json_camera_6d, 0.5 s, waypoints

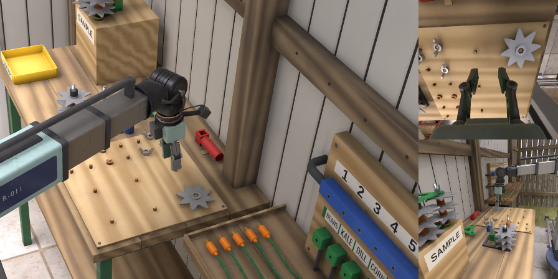R -95 48 1754, 0 75 66, 46 58 -67, 40. Base. Camera 1184, 10 -78 -62
{"arm": {"position": [-0.095, 0.048, 1.754], "rotation": [0.889, -0.305, 0.341, 0.458, 0.585, -0.670], "gripper": 0.040}, "base": [0.000, 0.000, 0.000]}

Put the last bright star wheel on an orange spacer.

{"arm": {"position": [-0.028, 0.108, 1.728], "rotation": [0.883, -0.225, 0.411, 0.460, 0.583, -0.669], "gripper": 0.040}, "base": [0.000, 0.000, 0.000]}
